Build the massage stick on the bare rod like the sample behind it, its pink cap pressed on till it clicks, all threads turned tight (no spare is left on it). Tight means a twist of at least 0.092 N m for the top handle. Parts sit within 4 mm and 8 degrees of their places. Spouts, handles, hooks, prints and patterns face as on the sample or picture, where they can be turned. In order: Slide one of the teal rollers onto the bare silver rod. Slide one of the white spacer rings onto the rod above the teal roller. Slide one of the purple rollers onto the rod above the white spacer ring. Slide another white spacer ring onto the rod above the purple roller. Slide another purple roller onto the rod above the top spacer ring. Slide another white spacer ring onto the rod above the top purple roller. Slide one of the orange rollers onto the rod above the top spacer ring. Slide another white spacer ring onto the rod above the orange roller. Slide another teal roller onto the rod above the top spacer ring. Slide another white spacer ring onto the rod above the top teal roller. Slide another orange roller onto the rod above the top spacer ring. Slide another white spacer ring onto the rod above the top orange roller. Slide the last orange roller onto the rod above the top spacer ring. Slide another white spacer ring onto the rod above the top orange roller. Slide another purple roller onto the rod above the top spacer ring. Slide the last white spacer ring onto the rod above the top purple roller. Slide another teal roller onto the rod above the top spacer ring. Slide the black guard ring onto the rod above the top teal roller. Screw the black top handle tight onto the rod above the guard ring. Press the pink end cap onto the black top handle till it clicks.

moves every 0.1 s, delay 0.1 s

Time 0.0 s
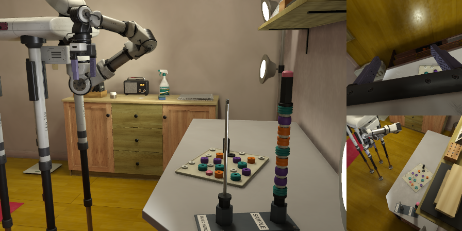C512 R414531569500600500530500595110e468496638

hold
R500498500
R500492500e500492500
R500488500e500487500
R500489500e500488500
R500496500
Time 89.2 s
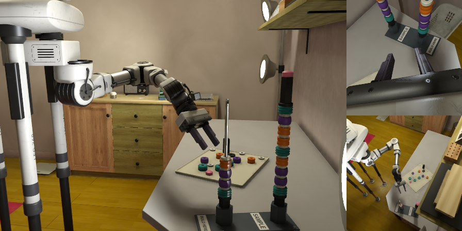C512 R530580501552567447429500430046e467530614

R502524566500477500500
R501525566500482500500
R501525565500488501500e449509521
R500525564500492500500e448500517
R500524563501493500500e453499512
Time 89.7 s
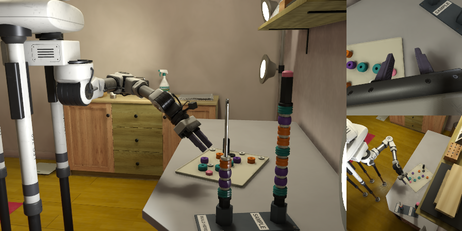C512 R531593536567567467456499410046e442542628

R500525559501493500500e459503508
R500527545500495500500
R499529529500497500500
R500526515
R500519506
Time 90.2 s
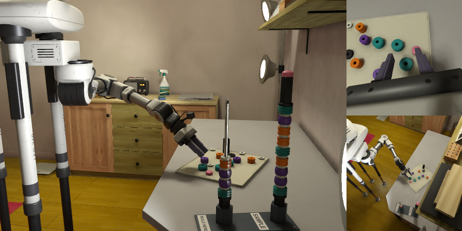C512 R531609561570567473465500407046e421548632

R500512502
R500508500
hold
hold
hold
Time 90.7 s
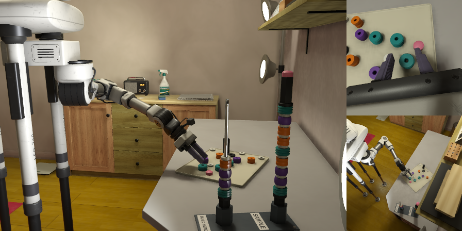C512 R531612561570567474465500406046e421551632

R500504500
R500509500e502504499
R500514500
R499515500
R499513500
R500510500
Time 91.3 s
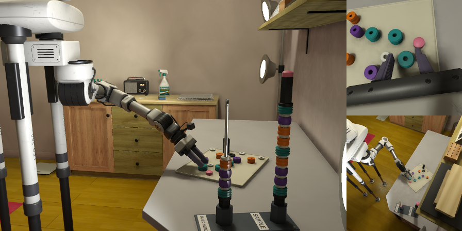C512 R531617561570567474465500406046e421555632

R500506500
R500503500500500500460
R500501500500499500460
R500500500500500500460
R500500500
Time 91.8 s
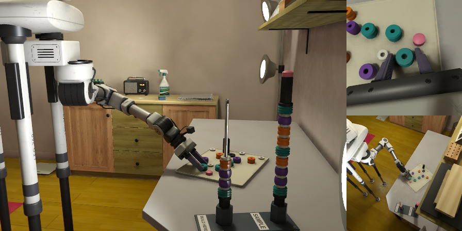C512 R531621561570567474465500406046e421558631

R500500500500500500460
hold
hold
R500494500
R500486500
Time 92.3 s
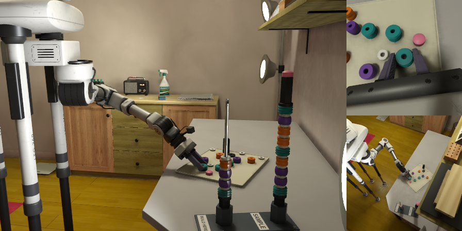C512 R531620561570567474465500406036e421557631

R500474499e502476504
R500463496
R500457487500503500500
R500455476500507500500
R500455465500510500500e523453496
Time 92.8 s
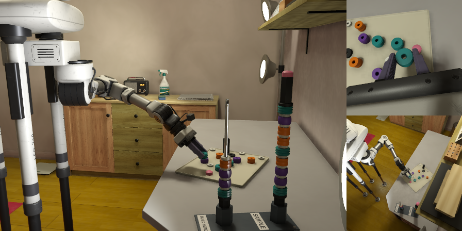C512 R531605559569567473463500407036e423545632

R499455456500512500500
R499455452500514500500
R499456452499514500500
R499456452499513500500
R499455452500513500500
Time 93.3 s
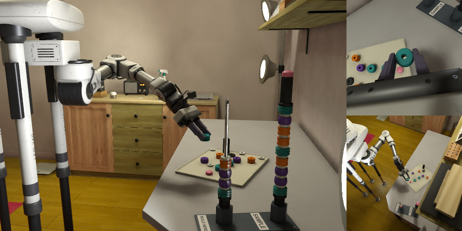C512 R530581536561567458444500417036e436521628

R499455452500513500500e527485485
R499456452499513500500e528495486
R499456452499514500500e529492484
R498455452500514500500e531489480
R498455452500513500500
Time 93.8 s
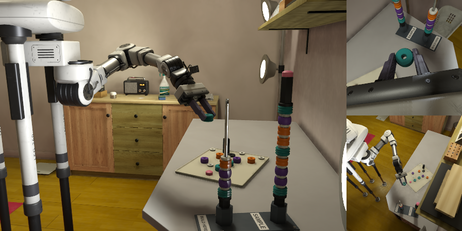C512 R529554507547567443423500436036e455509617

R498456453499513500500
R498458454499514500500
R499462456499513500500
R503472461500509499500e530498472
R506484467500504499500e529506474
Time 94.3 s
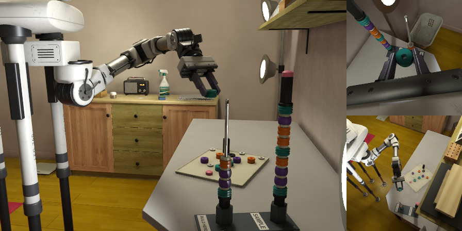C512 R528532483532567433410499456036e472507602

R507494475e522507480
R507500483e513502486
R505501491500500500500e506498492
R502501495
R501500497
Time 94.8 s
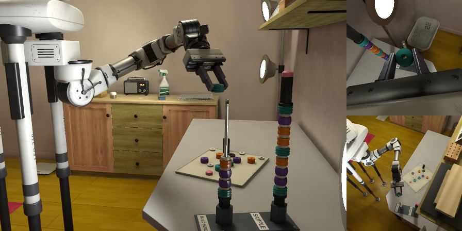C512 R531529472531567433409500458036e480508595

R501500499
hold
hold
hold
R503501494
R506501487
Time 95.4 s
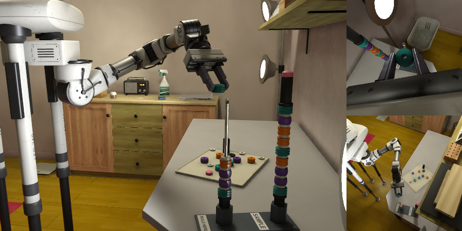C512 R531530472531567433409500458036e480508593

R509501480
R511502477
R509504482
R505507490
R501508496
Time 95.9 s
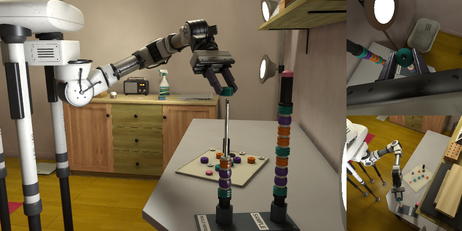C512 R535531462531567433409500458036e485507586

R500510500
R500515500
R500523500
R500534500
R500544501
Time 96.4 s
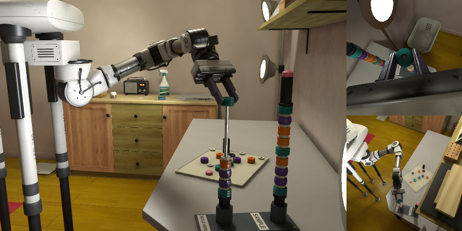C512 R536540461531567433409500458036e486511586

R500549501
R500549500
R500543500
R499536500
R500525501
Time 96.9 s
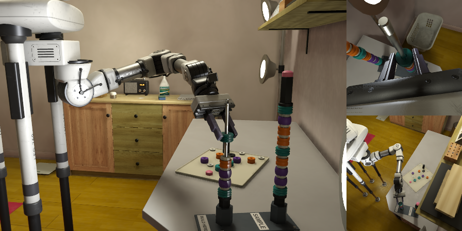C512 R536563461531567432409500458036e488518587

R500516500
R500509500
R500505500500500500518
R500502500
hold
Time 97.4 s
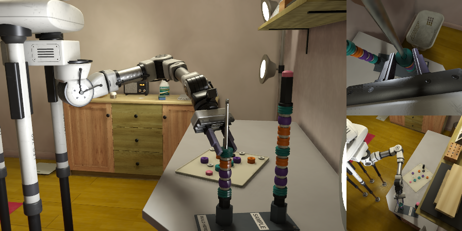C512 R536572461531567432409500458036e489522587

hold
hold
hold
R497499506
R494498513
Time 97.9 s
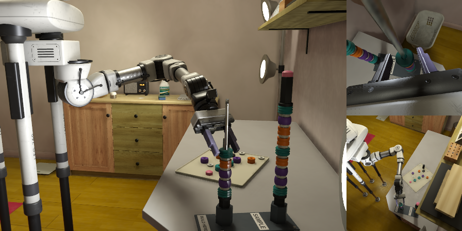C512 R536572462531567432409500458054e489522587

R490495524
R488495534500500500481
R493498543500499500500
R503502547500497500500
R516509550500496500500
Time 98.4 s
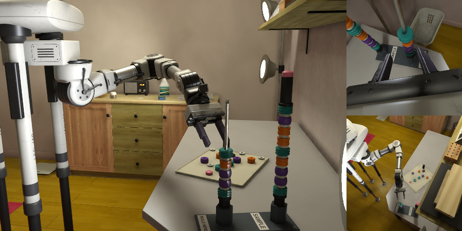C512 R532570479532567433410500457052e480522600

R526514552500495500500
R532516553500494500500
R533516553500493500500
R532517554500493501500
R532517554500494501500
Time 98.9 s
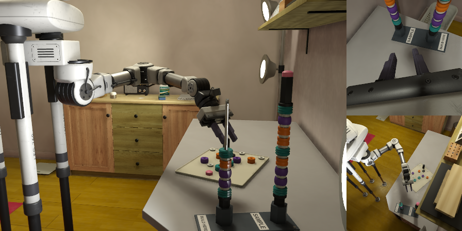C512 R547578507539567437415500447035e467531614

R532517554501494500500
R533516553501492499500
R533516554500487500500
R534516555500482500500
R534516556501478500500
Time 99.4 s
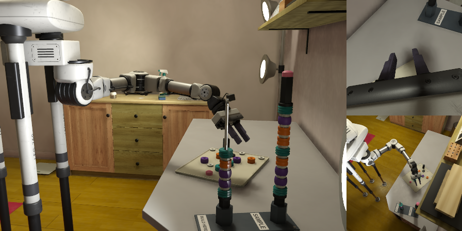C512 R565587537550567445426499433035e461541619

R534516557501476500500
R534516557500474500500
R534516557500474500500
R534516557500474499500
R533515556501474499500
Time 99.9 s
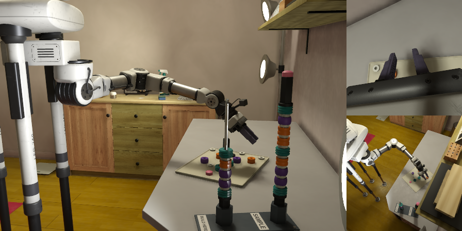C512 R584596567568567472463499407035e461538619

R529515551501474500500
R524516543500475500500
R518520531500484499500
R512524520
R506522510
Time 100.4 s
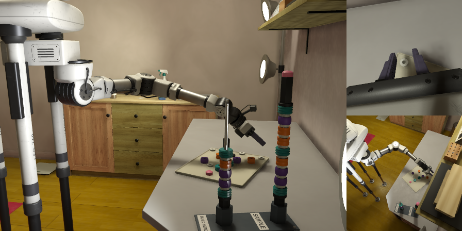C512 R597607591574567499500499400035e468545614

R502516503
R501510500
R501506500
R500503500
hold
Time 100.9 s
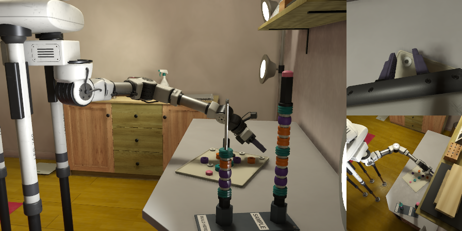C512 R598612592575567500500500400035e469548613

hold
hold
R500505500
R501510500
R501514500
R500515500
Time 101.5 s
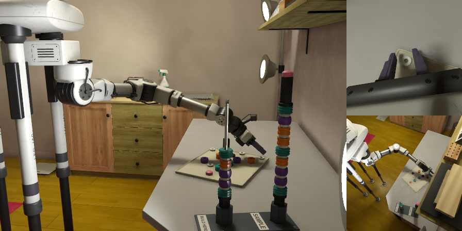C512 R598615592575567500500500400035e469550613

R499513500
R500510500
R500506501
R500504500500500501465
R500502500
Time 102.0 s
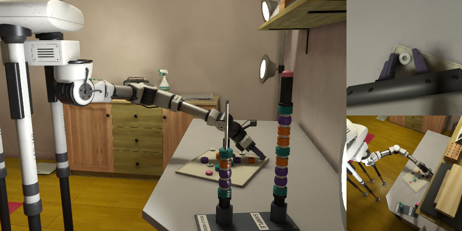C512 R598621592574567500500500400035e470554611

hold
hold
R500499500
R500493500
R500485500e498488503
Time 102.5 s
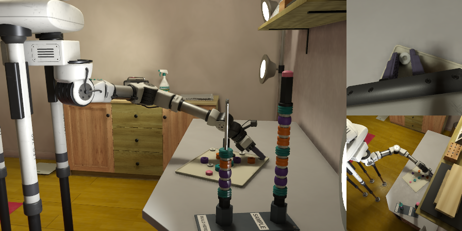C512 R598620592574567500500500400025e470553611

R499472498e497480505
R496461494e495475507
R490457483500504500500e489474510
R483459470500509500500e487473511
R476462459500513500500
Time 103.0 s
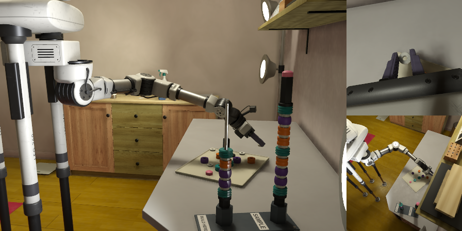C512 R594601585574567495494500400025e466540616

R472464451500515500500
R470466448500515500500
R470466447499515500500e489474504
R469466447499516500500
R469465448500516500500
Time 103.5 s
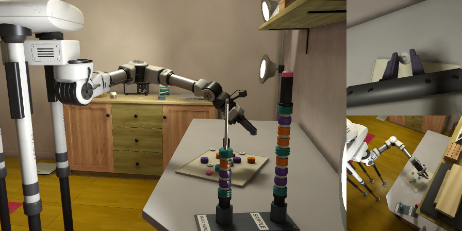C512 R577582558570567475467500406025e459527619

R469465447500515500500
R469465447499515501500
R469465448499516501500
R469465448500516500500
R469465448500515500500
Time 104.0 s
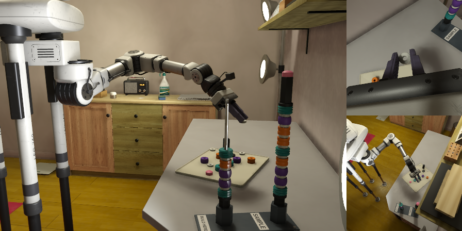C512 R562565533561567458444500417025e458518618

R468466448500515500500
R468466448499515500500
R468465449499515500500
R468465449500515500500
R468466449500515500500
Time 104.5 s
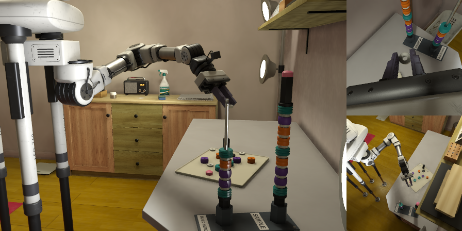C512 R544546505548567443424500435025e462512613

R469467450499516500500
R471469452499515500500
R480476456500511500500
R491485461500507500500e526504475
R499494471e523510480
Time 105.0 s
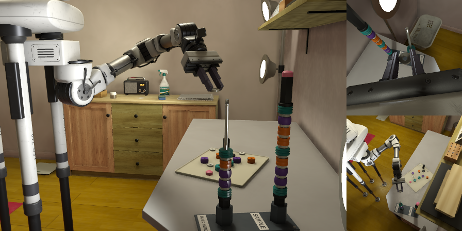C512 R530530480533567434410500456025e472506602

R504500482e514504486
R505501490500500500500e507498491
R503501494
R501501497
R501500499
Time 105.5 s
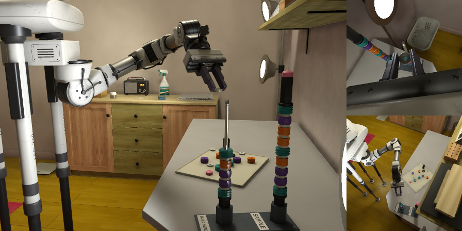C512 R531530472531567433409500458025e480508594

hold
hold
R502501495
R506501488
R509502480
R511503477
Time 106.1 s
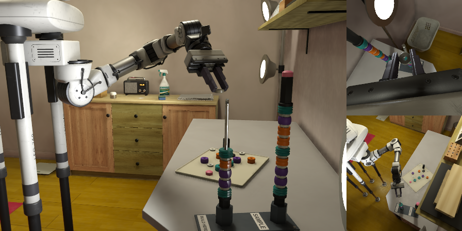C512 R532530469531567433409500458025e481508592

R509504481
R505506489
R502507496
R501508499
R500512500
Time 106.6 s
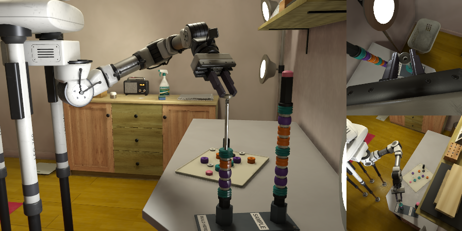C512 R536533461531567433409500458025e486507585

R499517500
R500528500
R501539501
R500545500
R500546500
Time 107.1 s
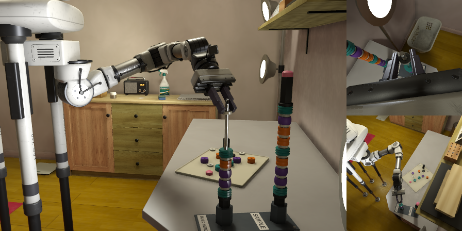C512 R536548461531567433409500458025e487514587

R499540500
R500532501
R500522501
R500514500
R500507500
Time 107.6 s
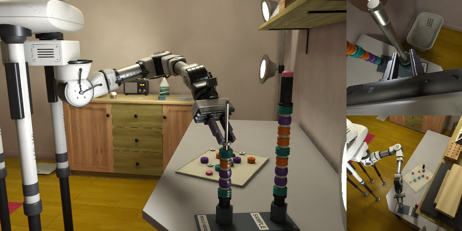C512 R536565461531567432409500458025e489519587

R500505500500500500518
hold
hold
hold
hold
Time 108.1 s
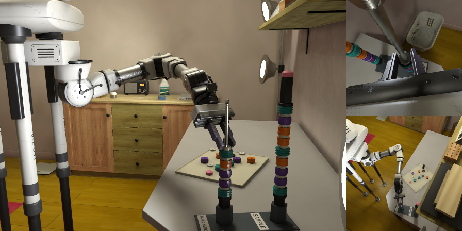C512 R536567461531567432409500458034e489520587

hold
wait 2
R497499505
R494498513
R490496525
R487495534500500500497
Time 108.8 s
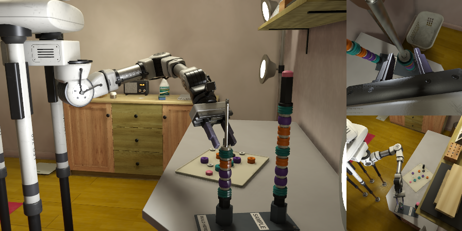C512 R535567464531567432409500458043e487520590

R492498542500499500500
R501504547500498500500
R513512551500496501500
R523518553500495501500
R528521554500495500500
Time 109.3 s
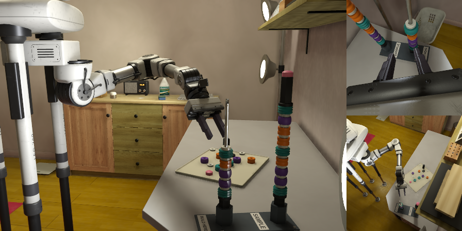C512 R534568487534567434411500455040e474523607

R529521554500494500500
R529520554500494500500
R529520554501494500500
R529520554501493500500
R529521555500490500500
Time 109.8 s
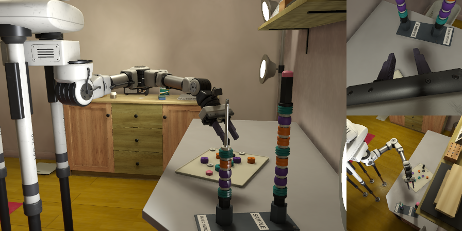C512 R550579516540567437416500445040e462536618

R530521556500485500500
R531520556500480500500
R531520557501477500500
R530520557501476500500
R530520558500477500500
